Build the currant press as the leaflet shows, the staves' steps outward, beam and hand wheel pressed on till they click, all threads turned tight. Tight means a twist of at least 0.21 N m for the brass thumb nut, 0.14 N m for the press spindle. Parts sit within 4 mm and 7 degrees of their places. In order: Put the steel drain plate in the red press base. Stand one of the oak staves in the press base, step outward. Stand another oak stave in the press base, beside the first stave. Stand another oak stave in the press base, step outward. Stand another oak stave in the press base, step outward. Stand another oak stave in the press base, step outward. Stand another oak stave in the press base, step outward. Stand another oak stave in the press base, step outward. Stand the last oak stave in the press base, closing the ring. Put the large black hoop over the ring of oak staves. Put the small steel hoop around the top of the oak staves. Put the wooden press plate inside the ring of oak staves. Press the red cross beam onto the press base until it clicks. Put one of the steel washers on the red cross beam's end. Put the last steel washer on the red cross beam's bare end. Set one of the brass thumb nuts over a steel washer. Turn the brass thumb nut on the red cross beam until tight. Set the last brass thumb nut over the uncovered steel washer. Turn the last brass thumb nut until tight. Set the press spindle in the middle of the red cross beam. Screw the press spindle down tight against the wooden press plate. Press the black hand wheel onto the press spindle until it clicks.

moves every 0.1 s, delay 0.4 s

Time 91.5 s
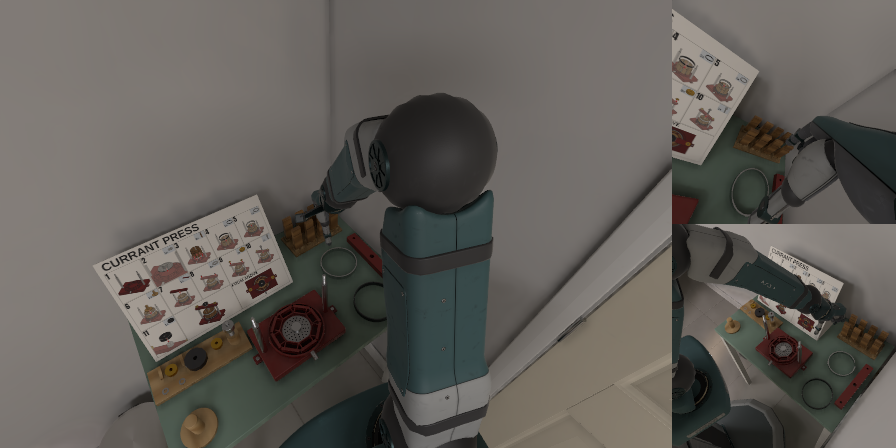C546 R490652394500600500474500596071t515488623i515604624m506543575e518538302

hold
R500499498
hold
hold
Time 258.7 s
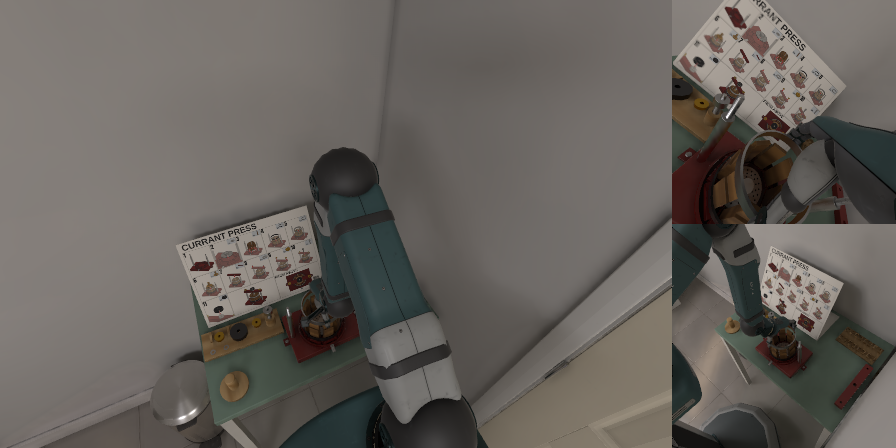C546 R487715372499600502466497594096t515482620i521611621m504610624e501575343

hold
R499505500
R499510500
R499513500
R500514500t498512502i499484504m501492501
R500515500
R500514500
R500509500
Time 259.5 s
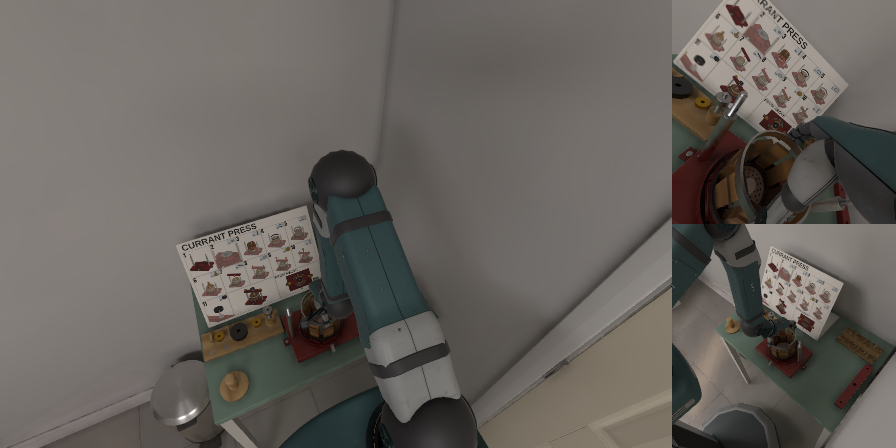C546 R486717372499600502466498594096t515482620i521611621m504610624e500577344

hold
hold
hold
Rt499505501i499492503m501495501
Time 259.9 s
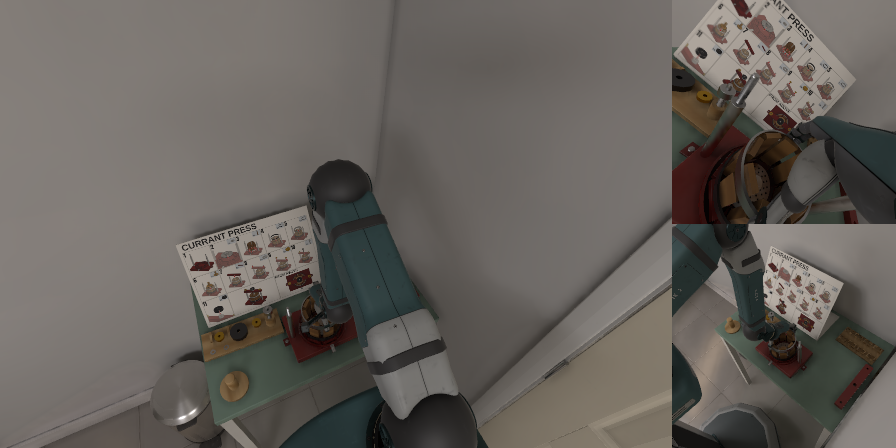C546 R486723372499600502466498594096t515483620i521611621m504610623e499583347

Rt500501500i500500501m500500501
Rt500498499i500502499m500502499
Rt500496498i500503497m500504497
Rt501492496i500506495m500508493
Rt501492495i500507494
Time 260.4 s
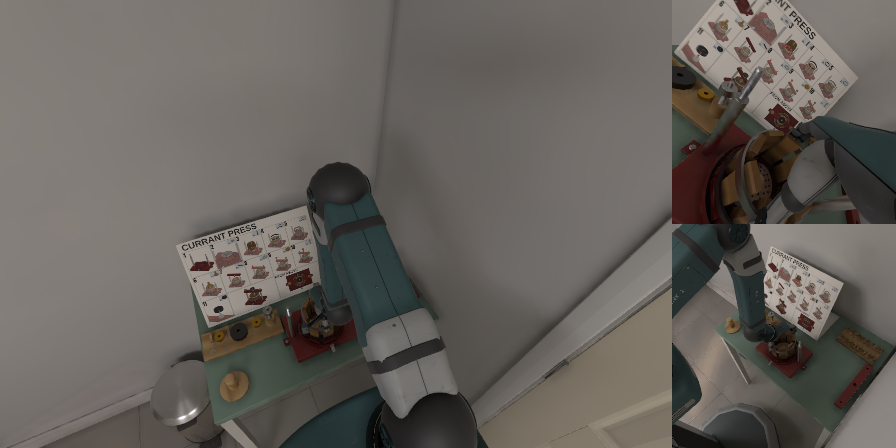C546 R486724372499600502466498594096t515483620i521611621m504611623e499584347

Rt497496498i500504498m500505497
Rt499499499m500501499
Ri500499501
hold
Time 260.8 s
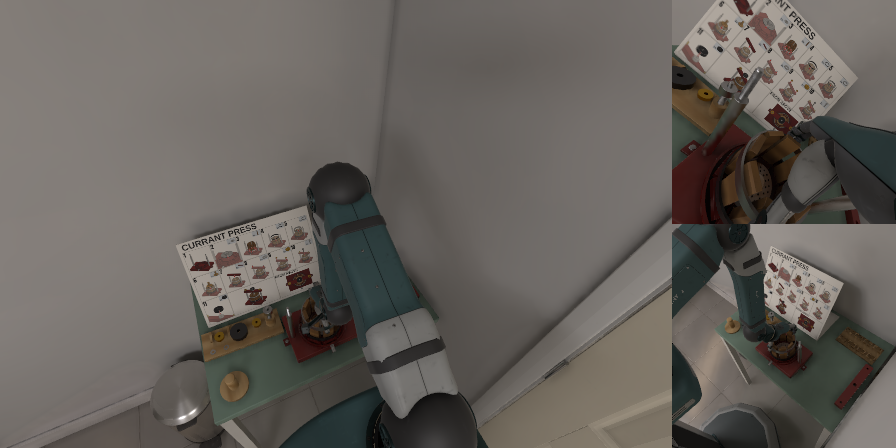C546 R486724372499600502466498594096t516479618i521615618m504615620e499584347

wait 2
R500485500
R497470498500499500500
R484469488501495500500
R470479477501490500500t500503502i500494504m500495504
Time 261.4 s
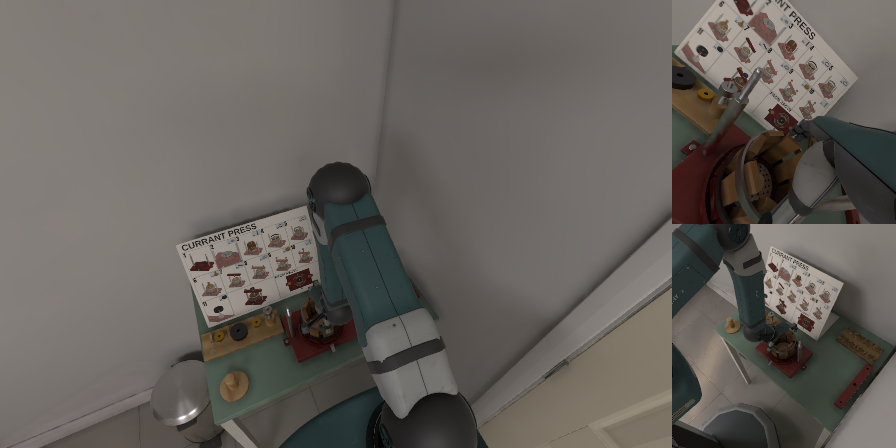C546 R486724372499600502466498594096t515474615i521619616m504619617e499584347

R460493469501486500500t500512507i500488507m500489507
R455503467501485500500i500488507m500488507
R454509465501485501500t500509505i500488506m500488505
R453510465501485501500t500509503i500489503m500488502
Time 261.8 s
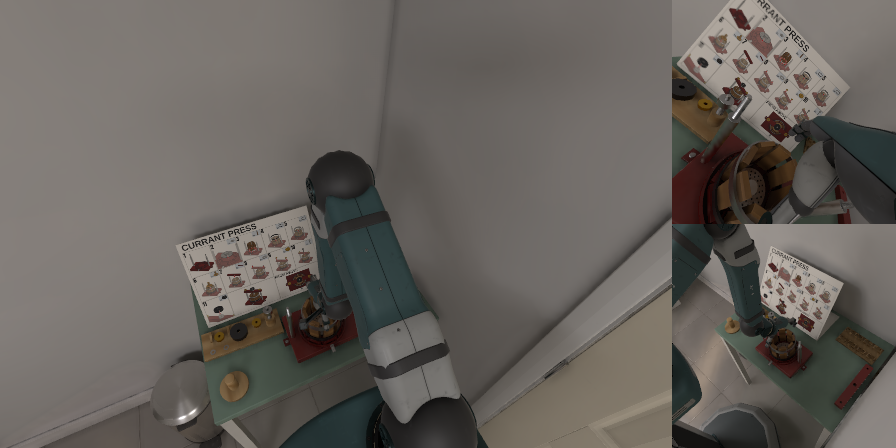C546 R483715371499600503463497593096t515474615i521619616m504619617e498575343

R453511464501485501500t500513503i500490502m500489501
R452511464501485501500i500488500m500487500
R453511464500485501500t500506501i500489500m500487501
R453511465500485501500t500510500i500489500m500488500
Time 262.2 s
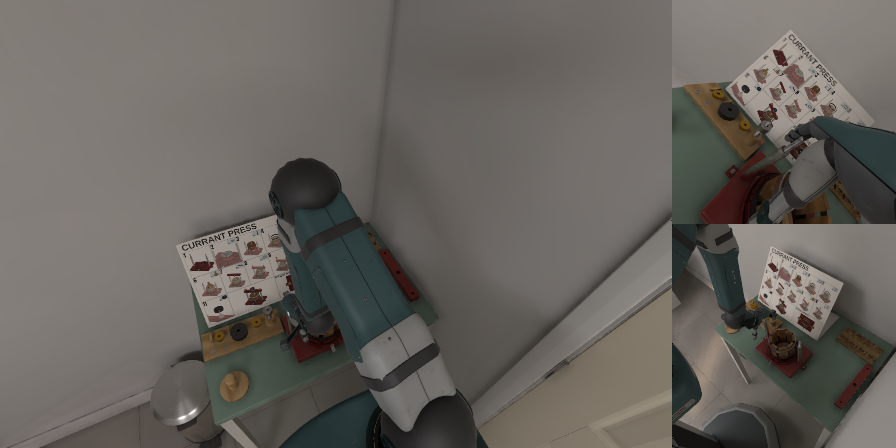C546 R467715358498600504444495583096t515485622i521607624m504607624e485575336

R454511464501485502500t500510500i500488500m500488500
R455510465501486502500t500509500i500488500m500488500
R460509469500488502500t500509500i500494500m500495500
R467507475500491501500t500509500i500495500m500495500
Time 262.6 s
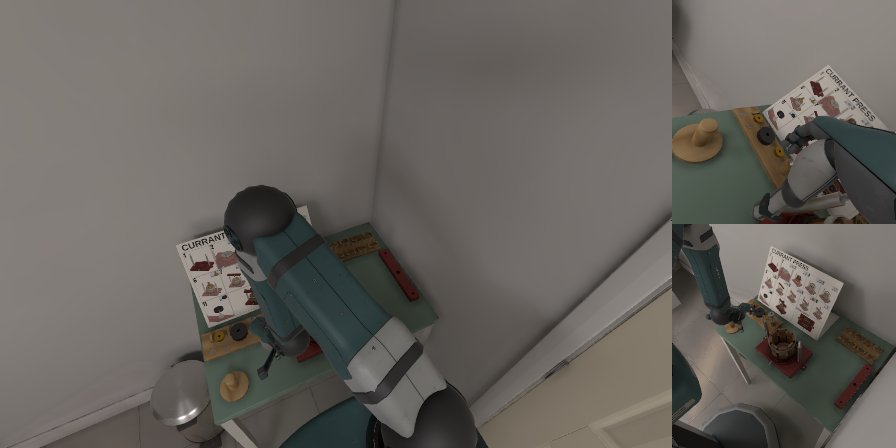C546 R447719344496600504427494568079t515497625i521591625m504592625e471580327

R481504484500495501500t500509500
R493501493t500499500
Rt500505499i500493499m500496499
Rt500502500i500498500m500499500
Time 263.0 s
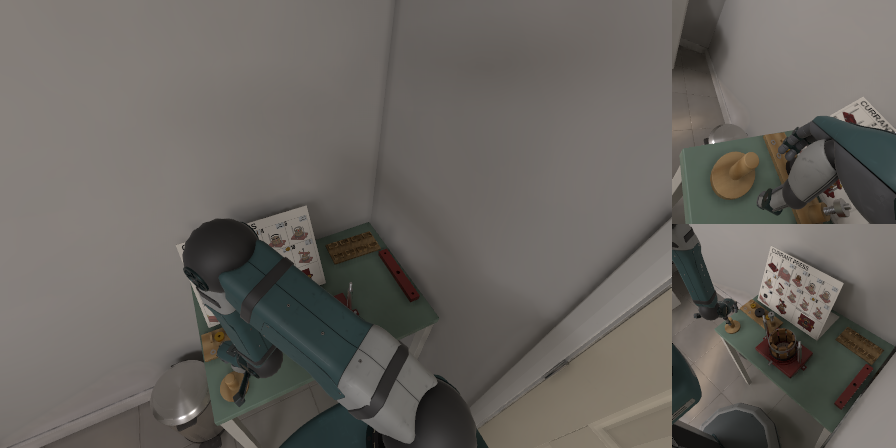C546 R430724330493600505415492553055t515508625i521578626m505578626e460585316

R500500500500500500500t500510498i500495499m500497499
Rt500502500i500503500m500501500
hold
hold
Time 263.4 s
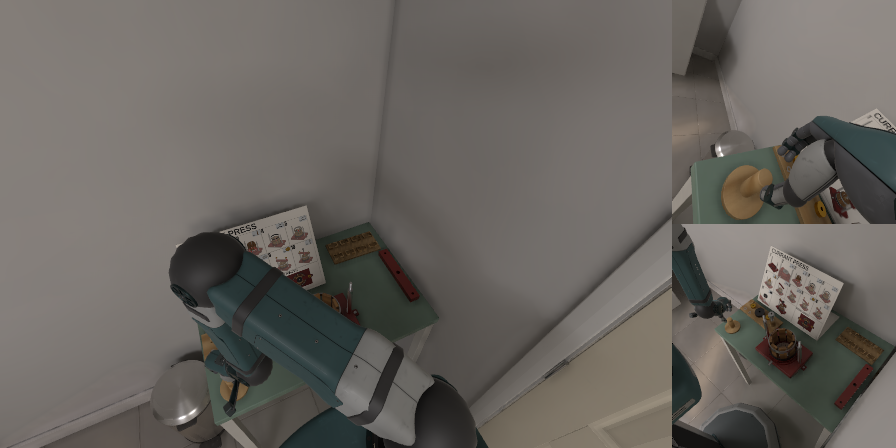C546 R424725326492600504413491549046t515514625i521575625m505575625e457587312

R501508500
R501516500
R501520500
R500519500
